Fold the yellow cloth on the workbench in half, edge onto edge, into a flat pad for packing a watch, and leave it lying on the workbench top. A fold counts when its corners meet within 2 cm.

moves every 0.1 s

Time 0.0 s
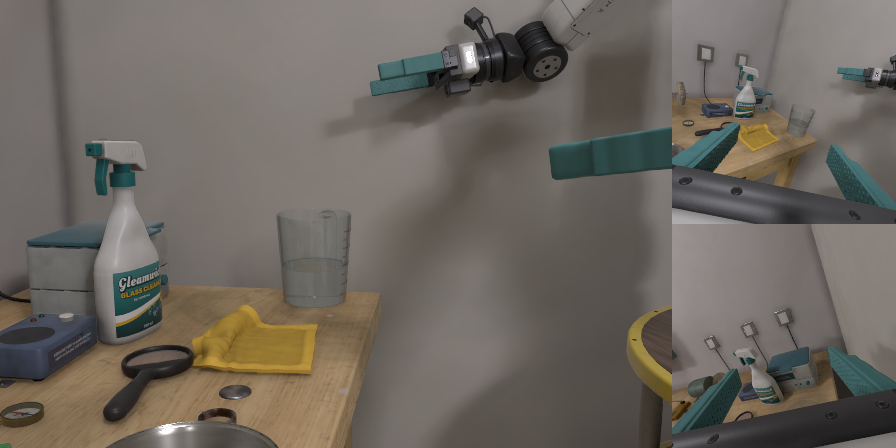C510 R513486514402517491494516598110e632423471 L550506374442517580580497559110e634426352

R501499500 L501499500500500500460
L495502505499500499460
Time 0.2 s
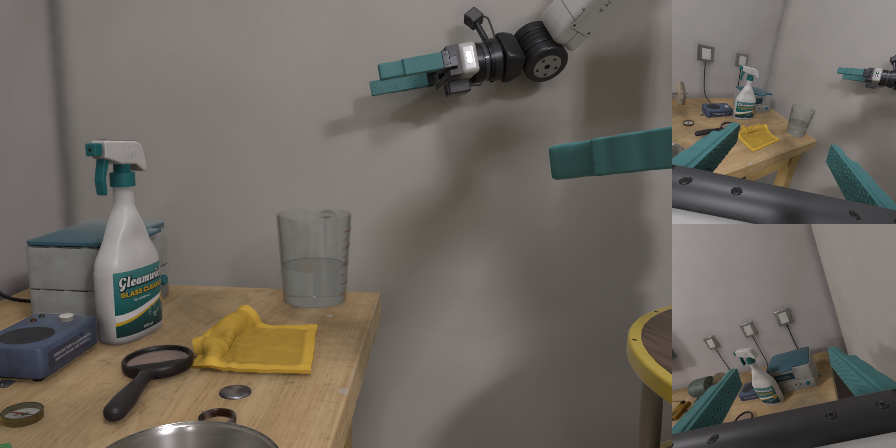C510 R513485514402517491494516598110e632423471 L550506374442517579580497560110e634426352

L486507513498500497460
L477512521497499495500
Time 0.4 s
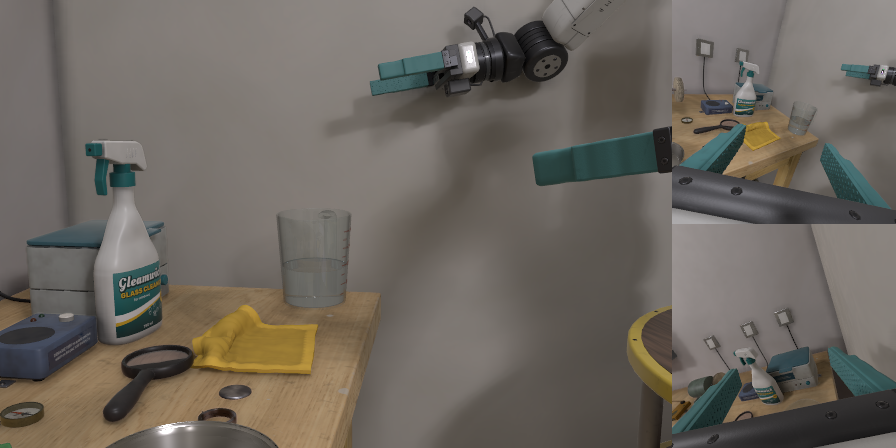C510 R513485514402517491494516598110e632423471 L545509378443520579580495559084e633427352

L470515527496498494460
L466517529495496494460
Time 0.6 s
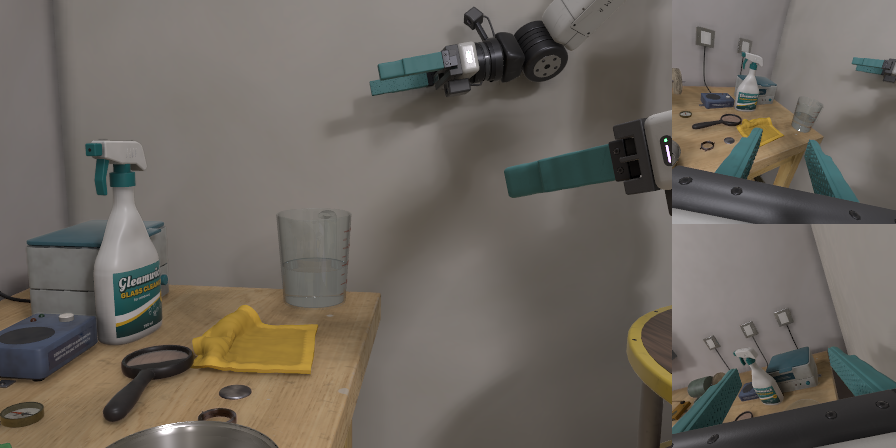C510 R513485514402517492494516598110e632423471 L538512384442526578579493561045e630427352

L465518530494495494500
L466519530494494494500
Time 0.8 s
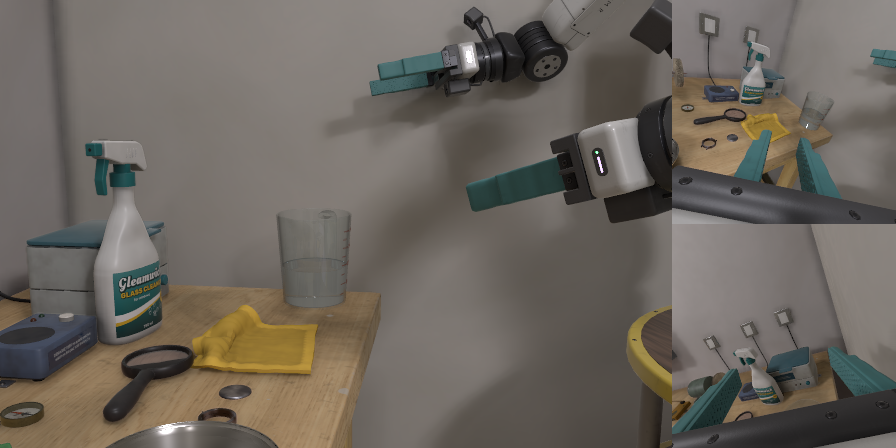C510 R513485514402517492494516598110e632423471 L530517391441532574577493564033e626428353

L466519529494493494500
L465520528494492494500
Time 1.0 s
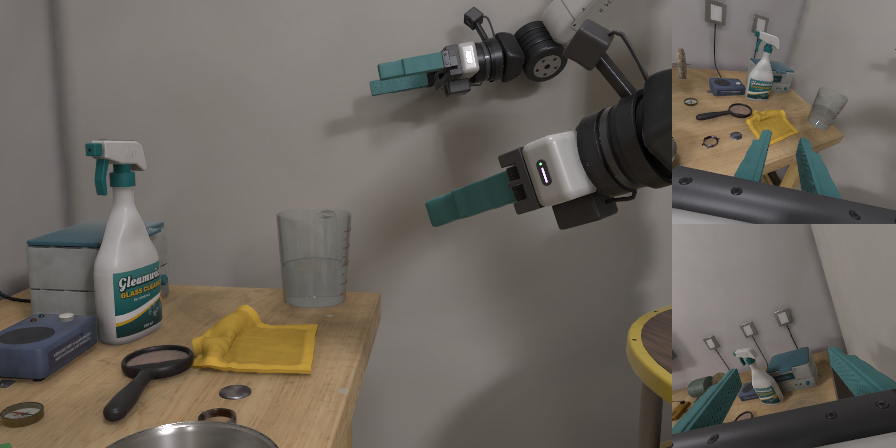C510 R513485515402517492494516598110e632423471 L522521397439537570573492568033e622428354

L465521528494491494500
L465521527494489494500
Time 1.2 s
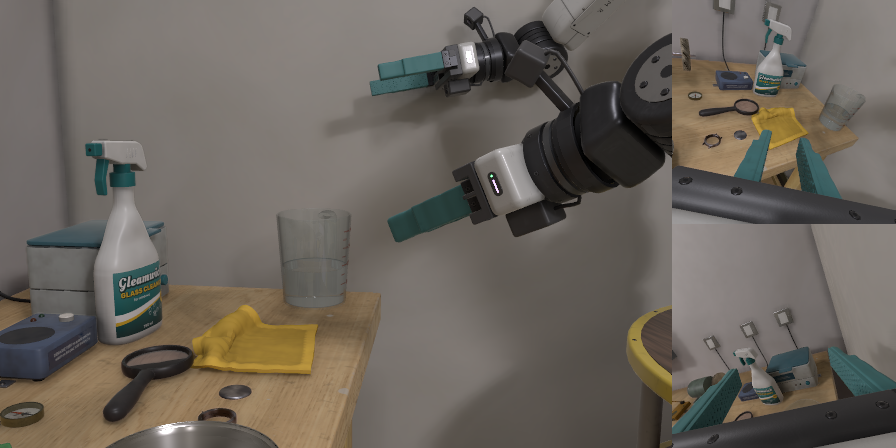C510 R513485515402517492494516598110e632423471 L514526403436543564568491573033e616430356

L466522526494488494500
L466523526494487494500
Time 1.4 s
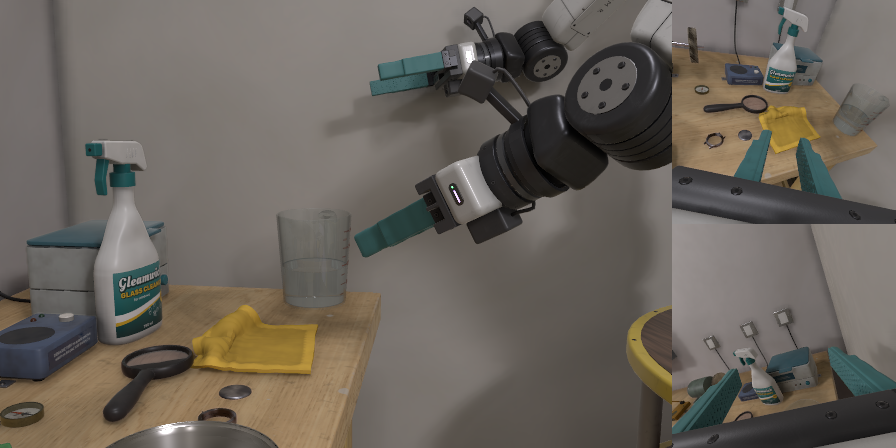C510 R513485515402517492494516598110e632423471 L506531409433549556560492579033e610431358

L466524526494485494500
L468525525494485494500
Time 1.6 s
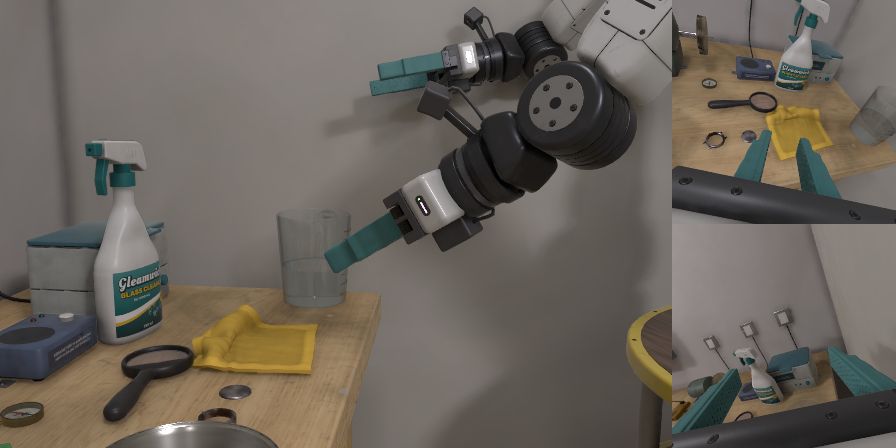C510 R513485515402517492495516598110e632423471 L498537415430554546551492586033e603433364

L469526523494484493500
L473525520494484494500
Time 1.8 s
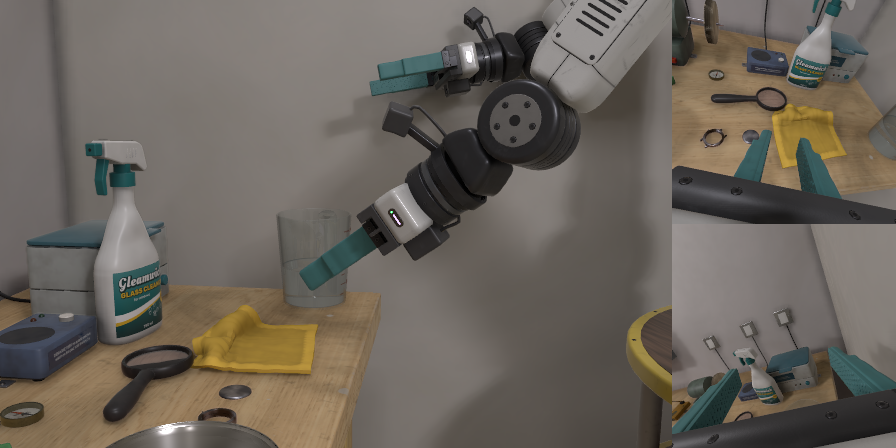C510 R513486515402517492495516598110e632423471 L491543420429560536540493591033e597435373

L478521517495486495500e484511565
L480519514496487496500e490514570
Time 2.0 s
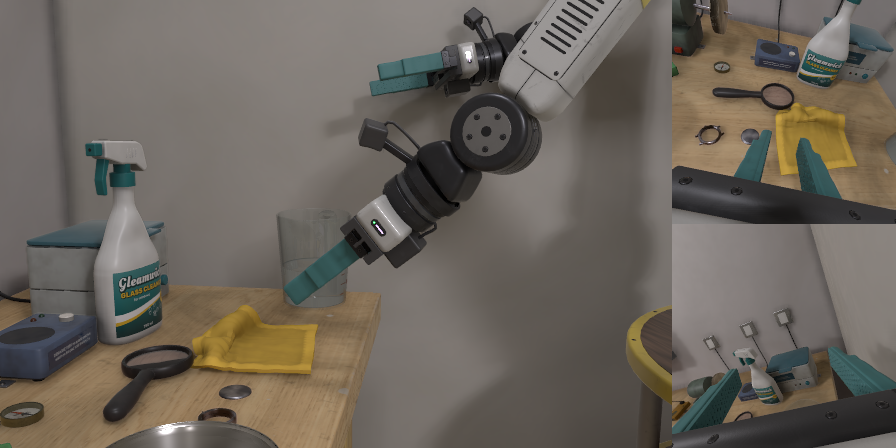C510 R513486515402517492495517598110e632423471 L486548424428564527531495595033e593438387

L478520514496485496500e493521578
L477522515495484496500e495528580
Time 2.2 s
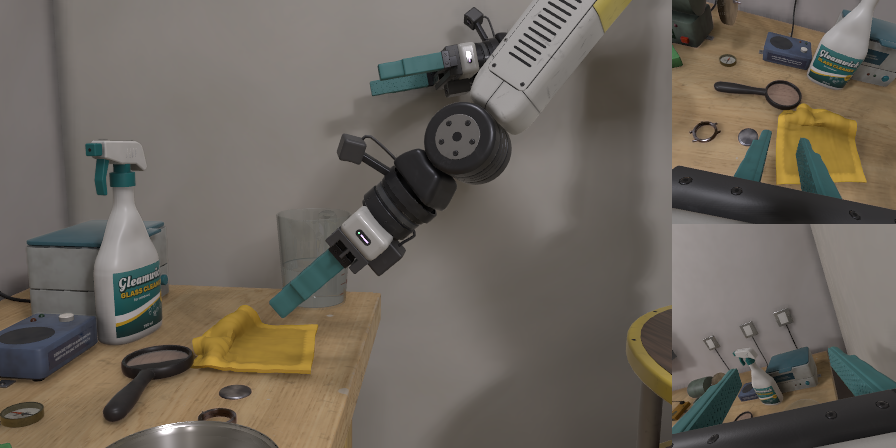C510 R513486515402517492495517598110e632423471 L481553428428568517520497598033e591442403

L481519513496486497500e497529566
L486514509497488498500
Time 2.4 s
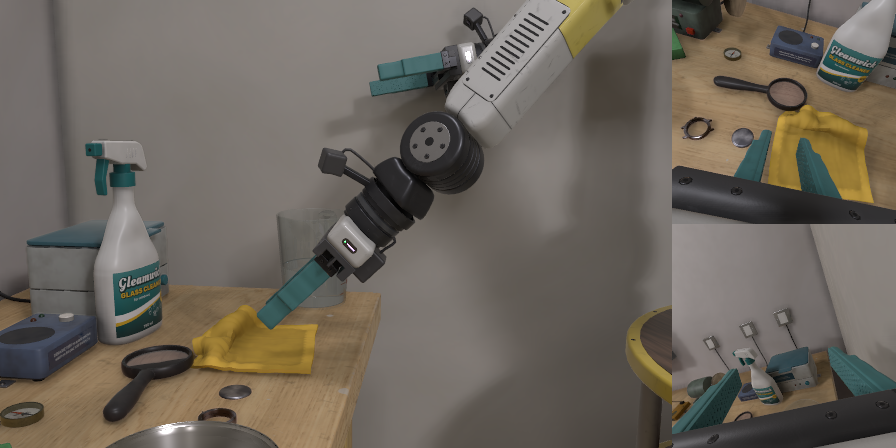C510 R513486515402517492495517598110e632423471 L477557430429570508511499599033e590448417

L493508503498493499500
hold
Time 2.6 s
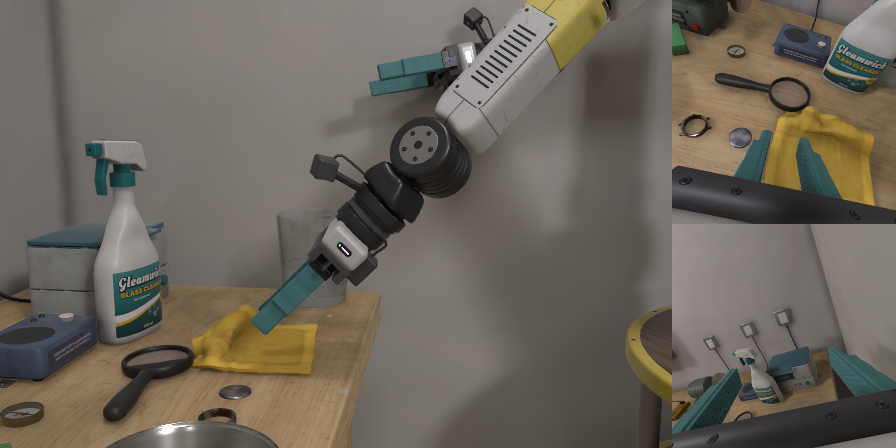C510 R513486515402517492494517598110e632422471 L476559431429570505507500600033e590451423

L501499498500499500500
hold
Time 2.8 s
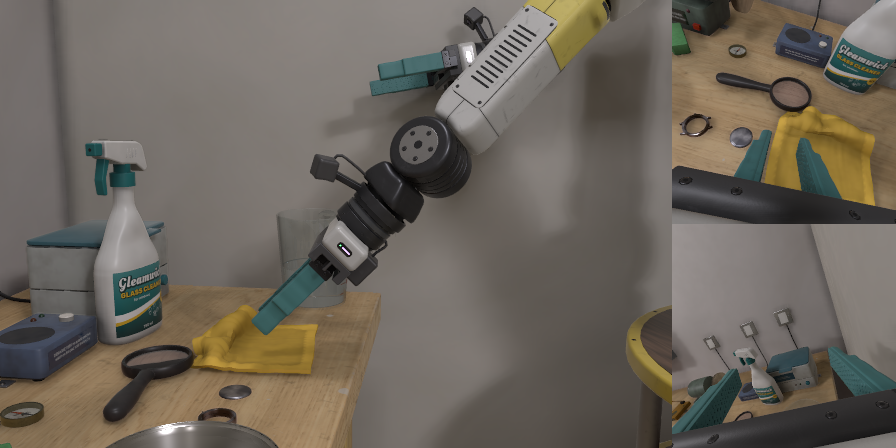C510 R513485515402517492494517598110e632422471 L476558431429570505506500600033e590452423

hold
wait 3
L502498498
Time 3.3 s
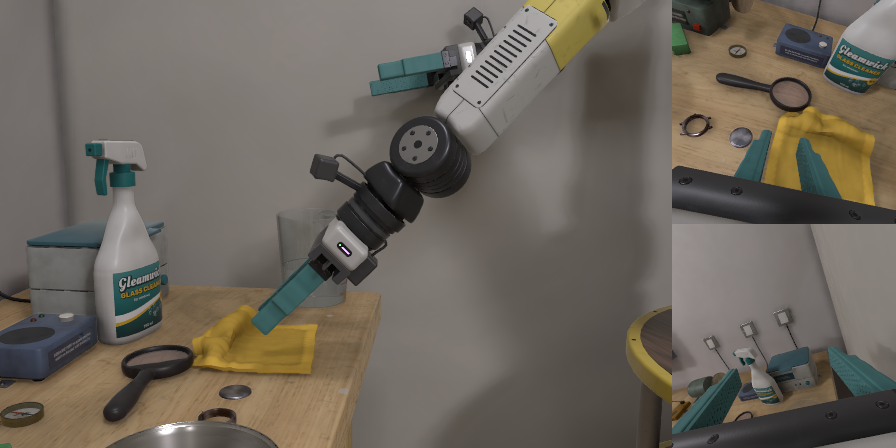C510 R513486515402517491494517598110e632423471 L476558431429570504506500600033e590452423

hold
R502499499
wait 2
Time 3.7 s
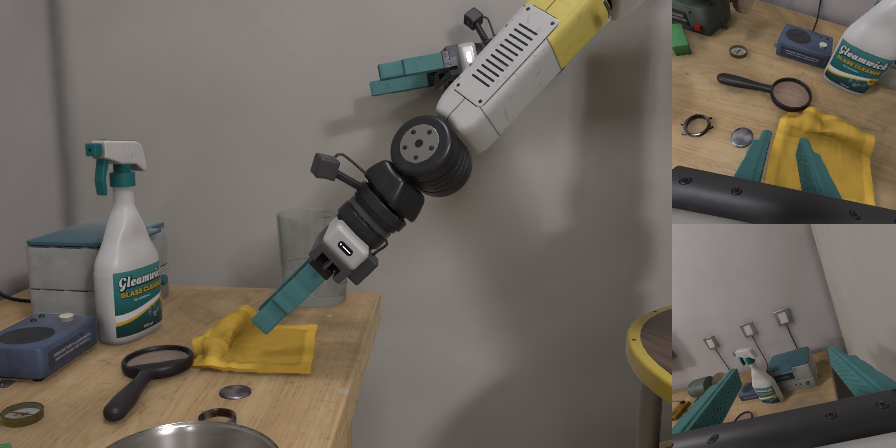C510 R513486515402517491494517598110e632423471 L476558431429570504506500600033e590451423

L490506499
L480514500
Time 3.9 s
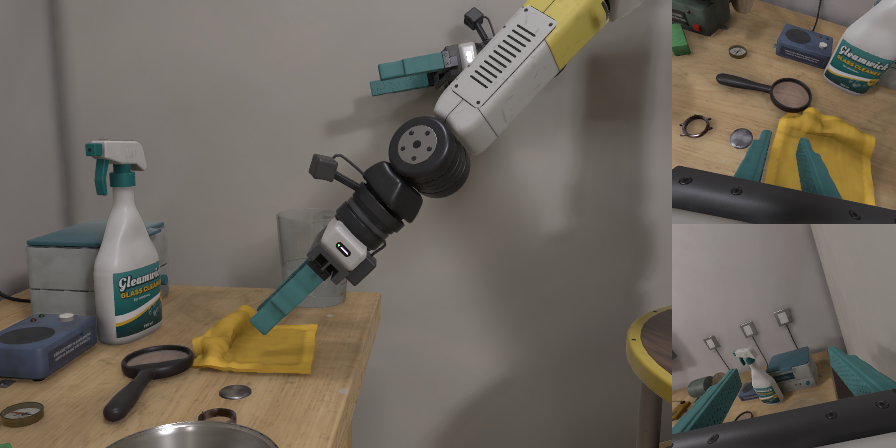C510 R514485515402517491494517598110e632423471 L474559431429570504506500600033e589453423

L480520500500501501500e479523505
R501499499 L487522500e484523509
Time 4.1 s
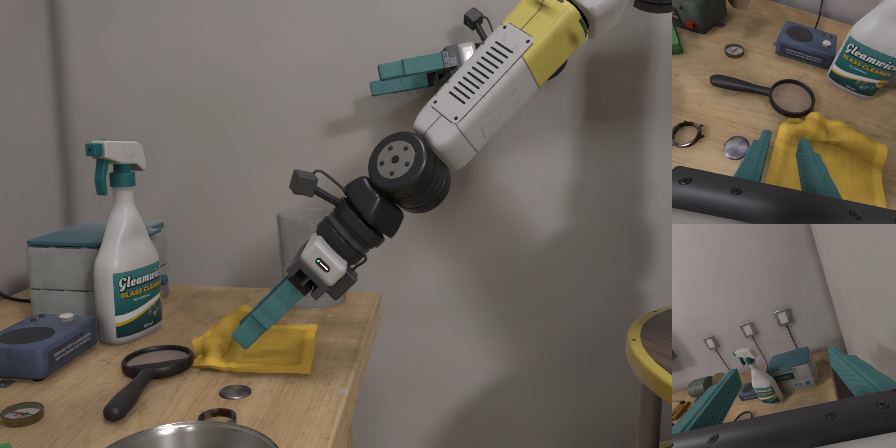C510 R513486515402517491494517598110e632423471 L469564431429570505507500600033e584458424

L494518500e489518509
L499512499e494512508
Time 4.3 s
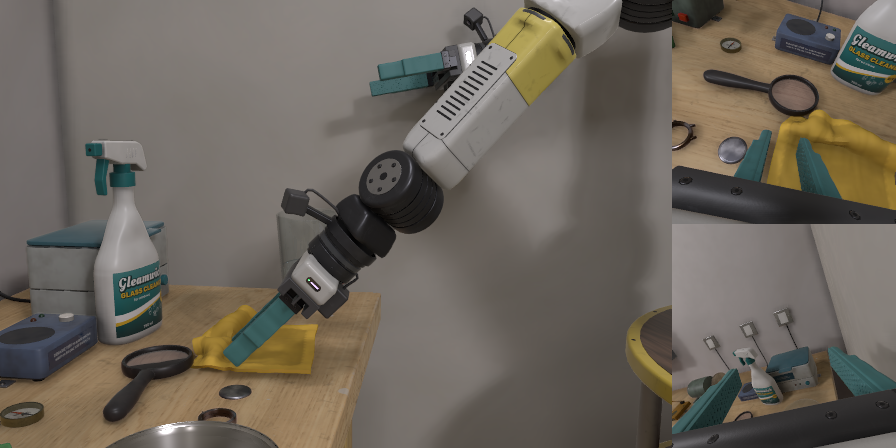C510 R513486515402517492494517598110e632423471 L467568431429570505507500600033e582461426

L501508500e497508506
L502504499e498506504
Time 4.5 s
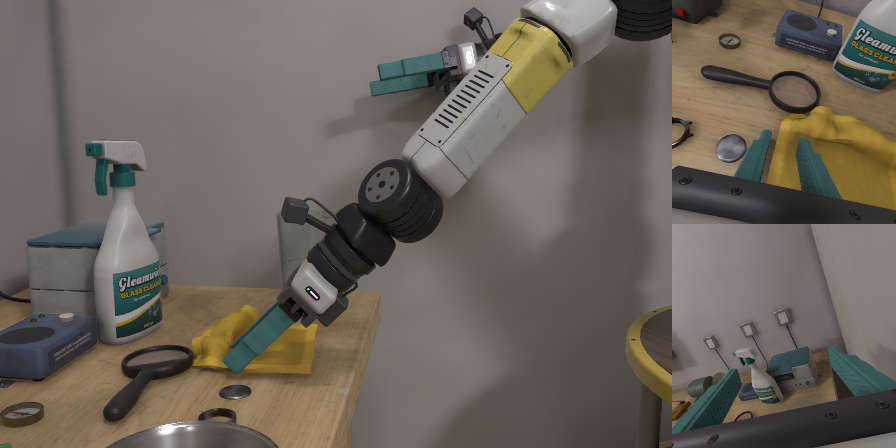C510 R513486515402517491494517598110e632423471 L467571431429570505507500600033e581463427

L501501499e499503502
Le498502500
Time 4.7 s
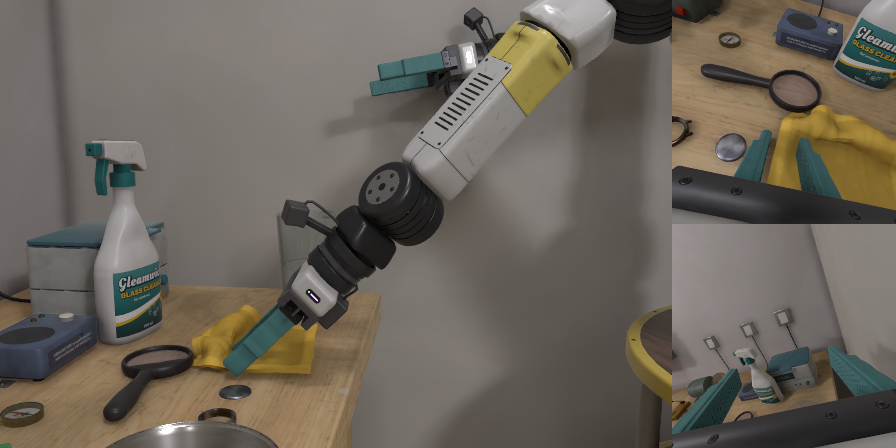C510 R513486515402517491494517598110e632423471 L467571431429570505507500600034e581464428

hold
L502500499500500500466
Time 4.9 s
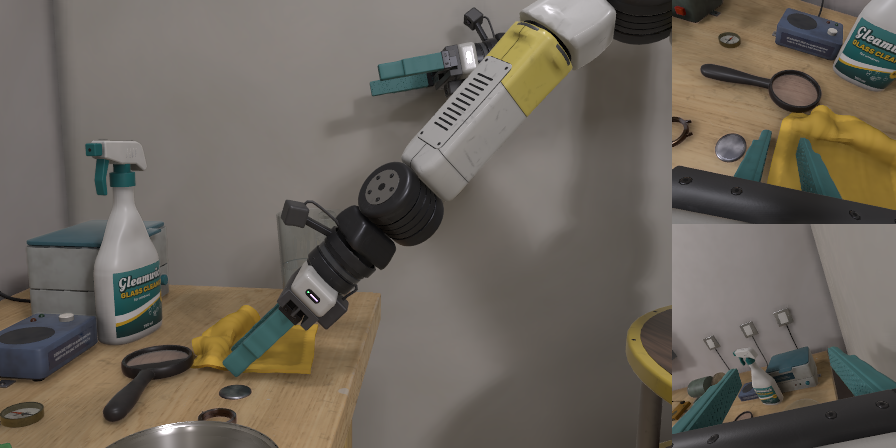C510 R513486515402517491494517598110e632423471 L468571431429570505507500600034e581464428

hold
L501500500
hold
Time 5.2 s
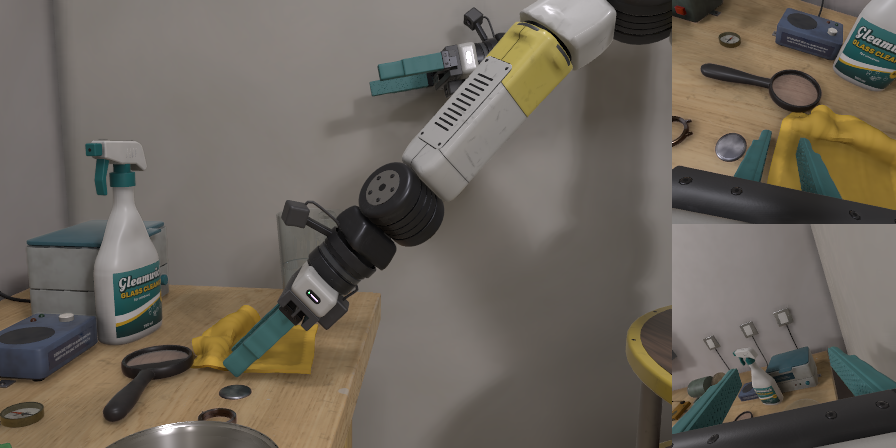C510 R513486515402517491494517598110e632423471 L468571431429570505507500600030e581464428

hold
hold
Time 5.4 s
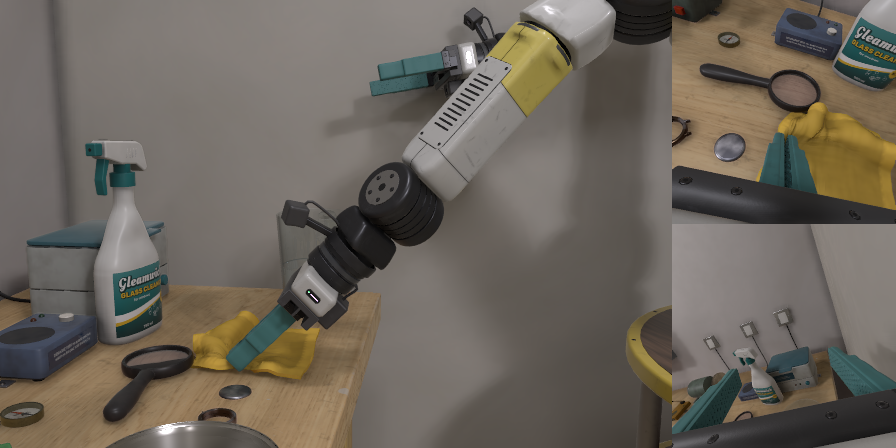C510 R513486515402517491494517598110e632423471 L468571431429570505507500600003e581464428

L502500498
L508496497500501500500
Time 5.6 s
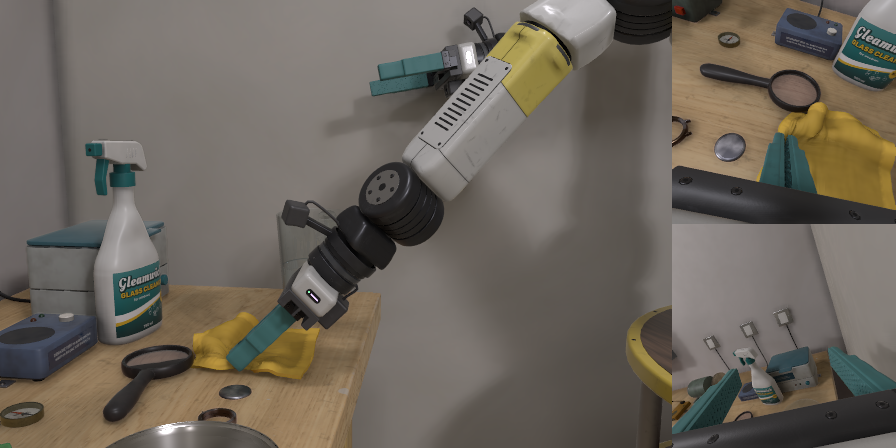C510 R513486515402517491494517598110e632423471 L468571431429570505507500600003e582464428

L514493496500503500500e508491500
L520493495500503500500e511490502
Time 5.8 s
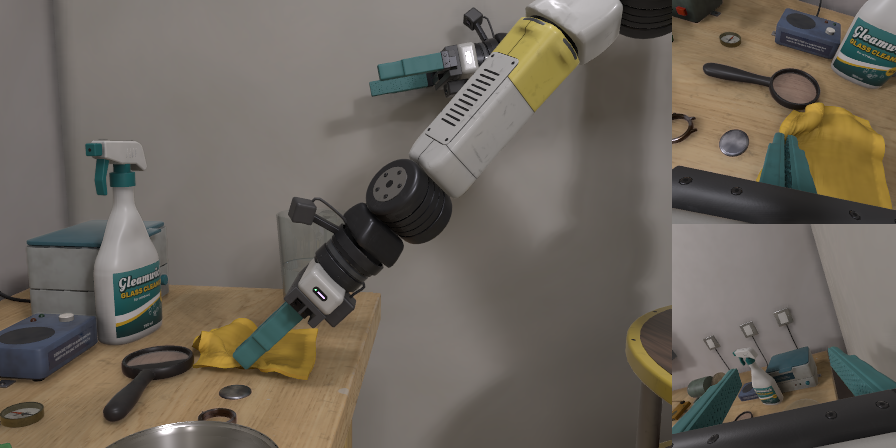C510 R513486515402517491494517598110e632423471 L471570430429570507509500600003e584462428

L522495494500503500500e511491502
L514497496e506495501
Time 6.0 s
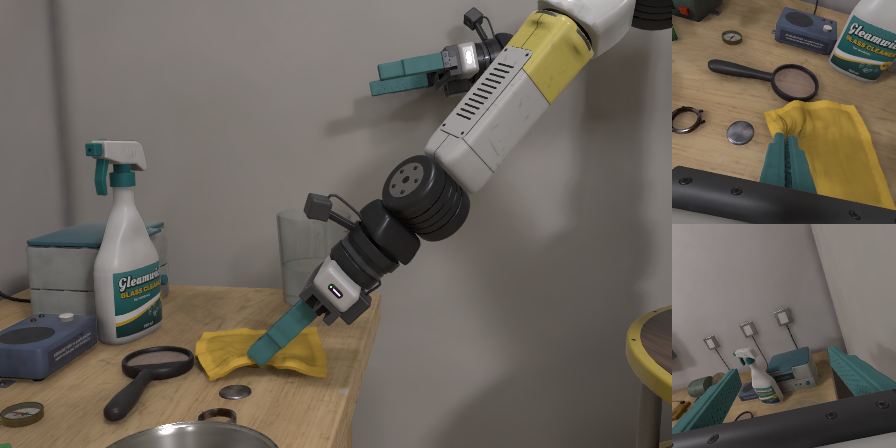C510 R513486515402517491494517598110e632423471 L475569429429570508511500599003e587459429

L505499498e500499499
Le498501499
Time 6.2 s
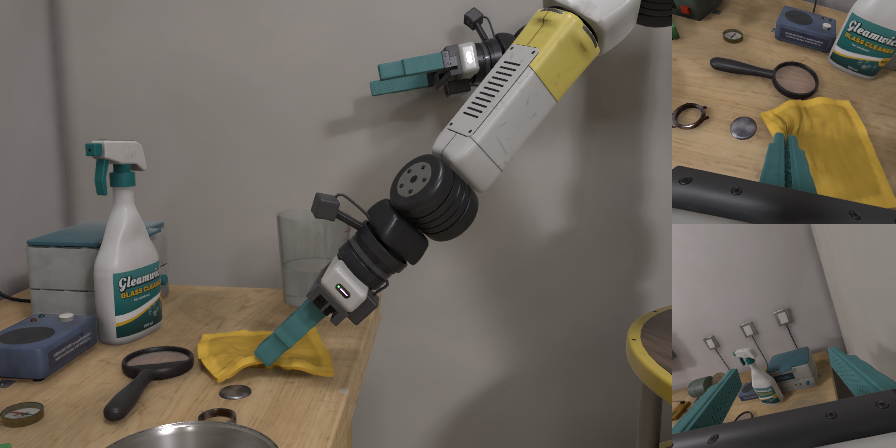C510 R513486515402517491494517598110e632423471 L476569429429570508512500599003e587459429

hold
L501499500500501500500
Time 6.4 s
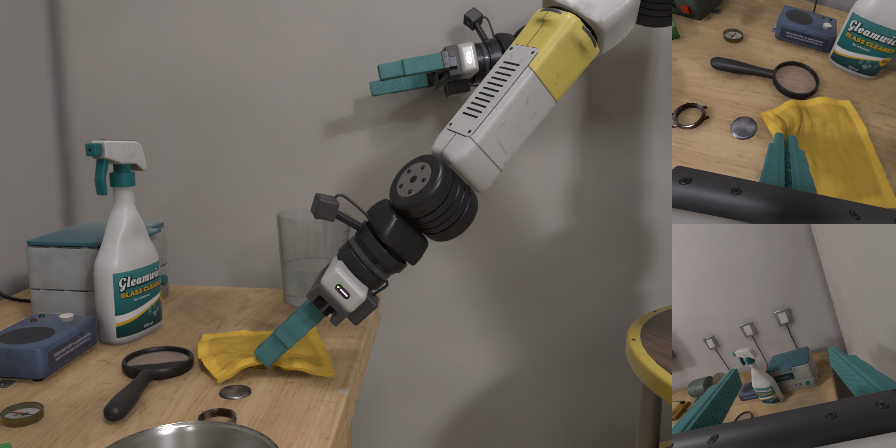C510 R513486515402517491494517598110e632423471 L476569429429570508512500599003e587459429

hold
hold
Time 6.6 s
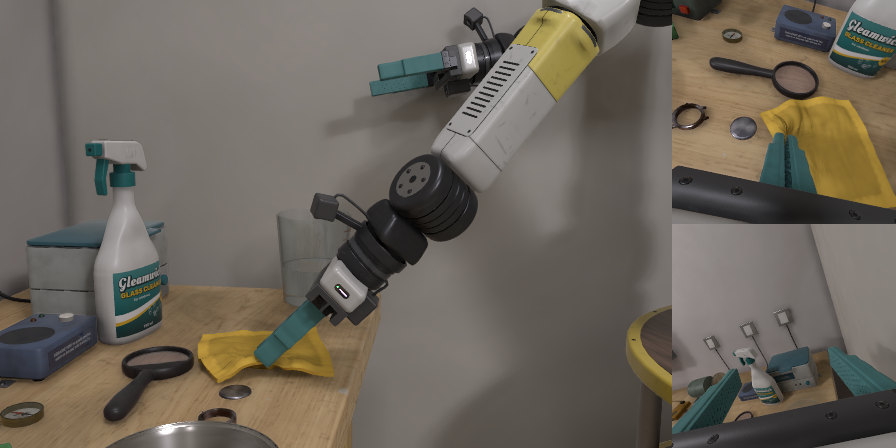C510 R513486515402517491494517598110e632423471 L476569429429570509512500599003e587459429

hold
hold
hold
L501499500
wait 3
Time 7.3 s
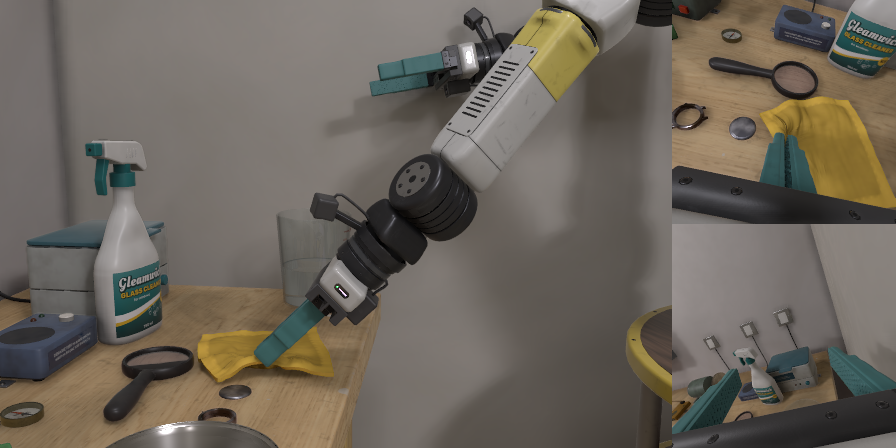C510 R513486515402517491494517598110e632423471 L476569429429570509512500599003e587459429

L501492505498498500500
L499486512496495500500e511501513
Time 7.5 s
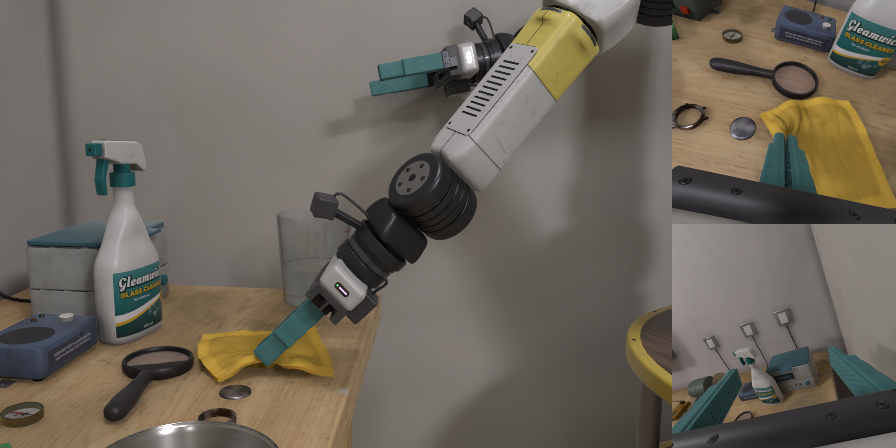C510 R513486515402517491494517598110e632423471 L476568430429570507511501599003e588458430

L496484520495492500500e511505518
L493487526494490500500e506509517
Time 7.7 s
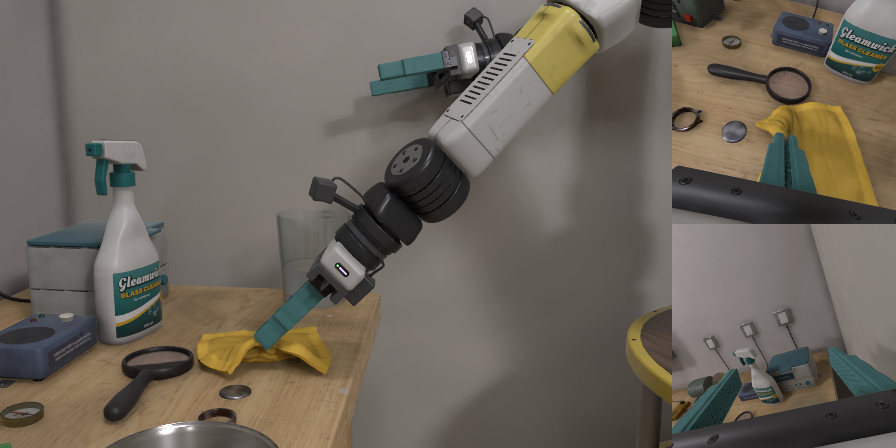C510 R513486515402517492494517598110e632423471 L475564435429571501505504600003e591459433

L492493531494490501500e500514515
L494501532494490501500
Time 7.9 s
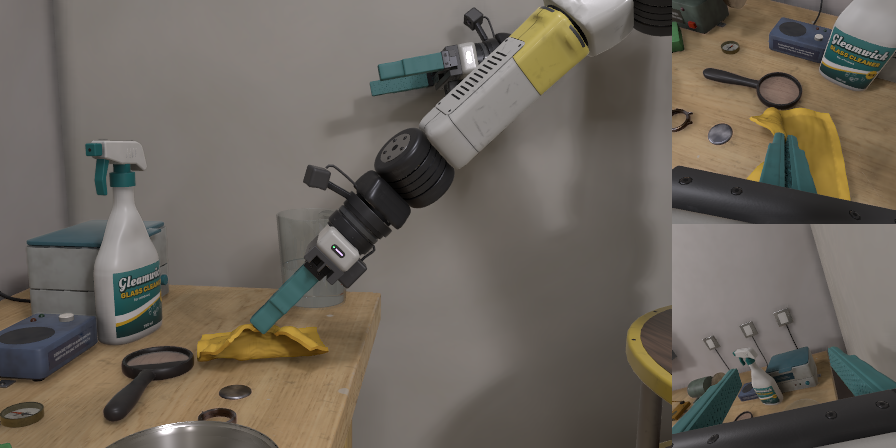C510 R513486515402517492494517598110e632423471 L473563442430570492498509600003e591461436

L494505527494491501500
L496508522495493500500
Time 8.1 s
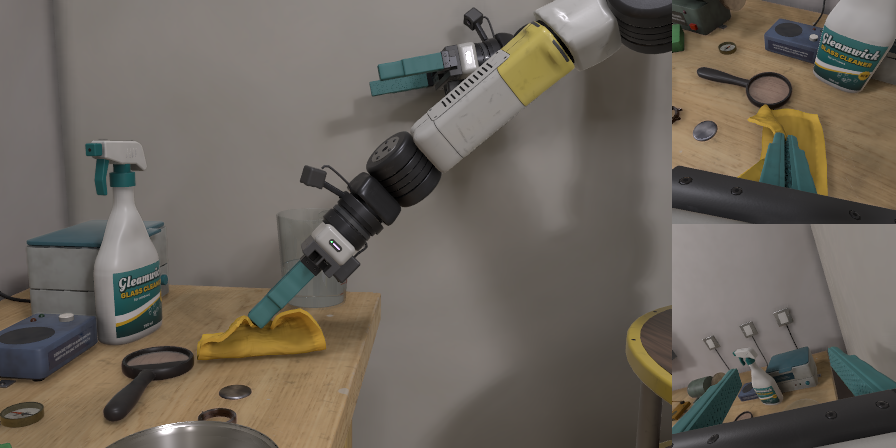C510 R513486515402517492494517598110e632423471 L471564448430570484491514599003e590467440

L498509515497494500500
L499509509498495501500
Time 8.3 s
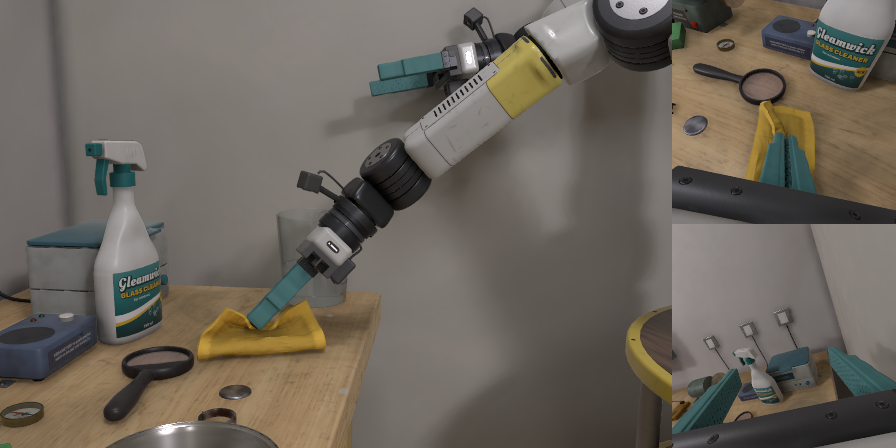C510 R513486515402517492494517598110e632422471 L471566452431569479486516598003e588471443

L500505504
hold
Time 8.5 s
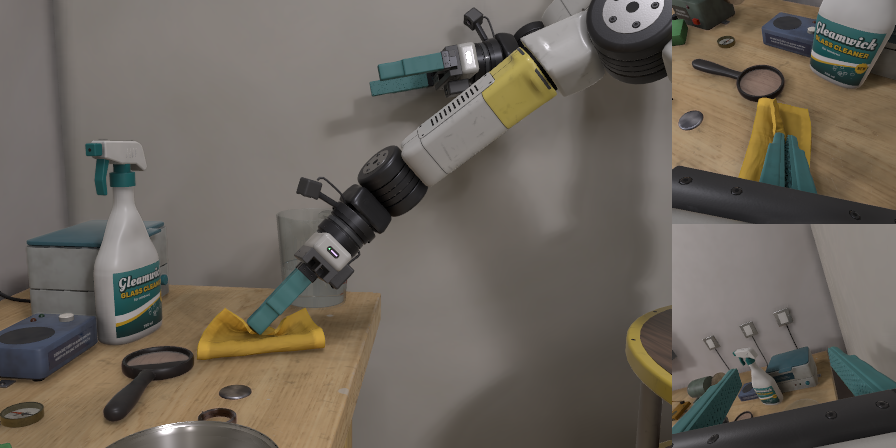C510 R513486515402517492494517598110e632422471 L470568453431568476484517597003e588474444

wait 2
L501499499
L501499499500500500524
hold
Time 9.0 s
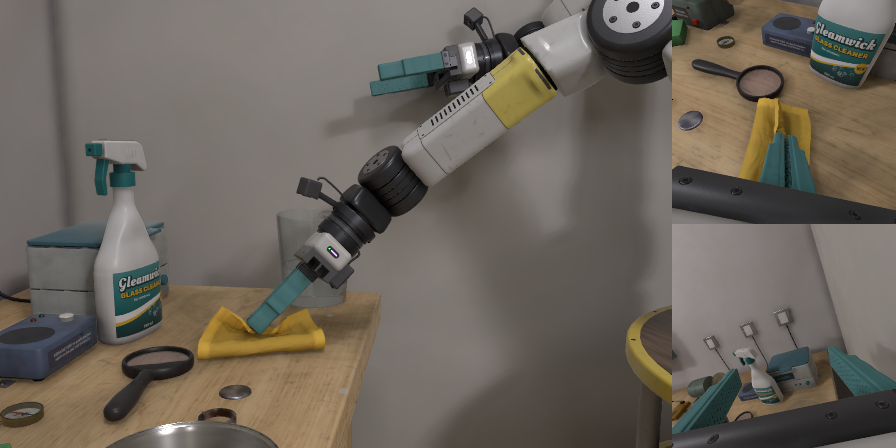C510 R513486515402517491494517598110e632422471 L470568453431569477484517597003e588474444

hold
hold
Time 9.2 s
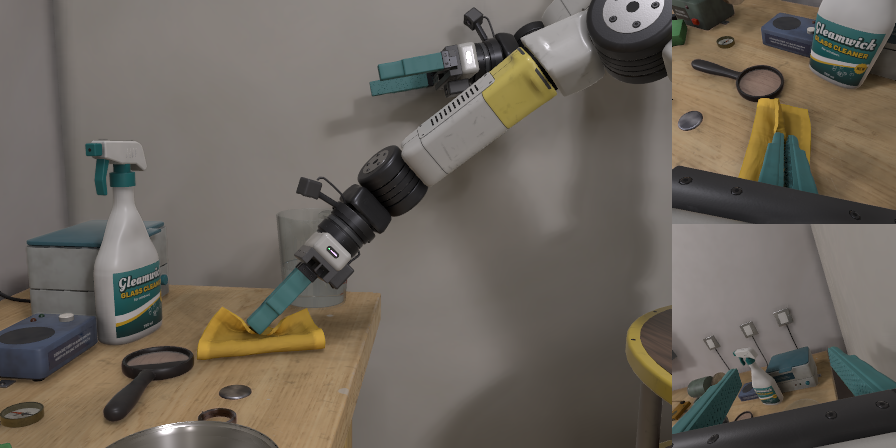C510 R513486515402517491494517598110e632422471 L470568453431569477484517597014e588474444

hold
hold
